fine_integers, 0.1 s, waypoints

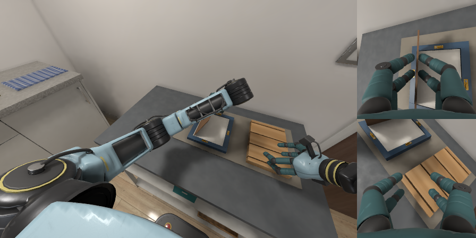R 471 -189 125, 54 45 -71, 77 -61 20, 50, tips 19 -33 131, 19 33 131, -19 33 131, -19 -33 131. L 624 82 146, 57 33 -75, 4 -92 -38, 6, tips 19 11 131, 19 -11 130, -19 -11 130, -19 11 130. Base. Head 26 46. Camera 126 34 530, 62 30 -72, 44 -90 0
47127,-18913,12511,-24410,-12965,-11221,5037,1857,-3322,13105,1857,3334,13110,-1857,3277,13110,-1857,-3331,13133,62415,8156,14617,-26301,1074,-8266,608,1863,1116,13060,1857,-1111,13041,-1857,-1064,13041,-1857,1102,13034,0,0,0,4519,8011

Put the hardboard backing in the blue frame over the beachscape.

47119,-18945,12533,-24380,-12969,-11228,5054,1857,-3319,13150,1857,3430,13146,-1857,3370,13147,-1857,-3299,13130,62382,6702,14570,-26474,1115,-8409,3720,1863,2958,13058,1857,-3095,13044,-1857,-3051,13047,-1857,3080,13036,2,-7,4,4510,8009
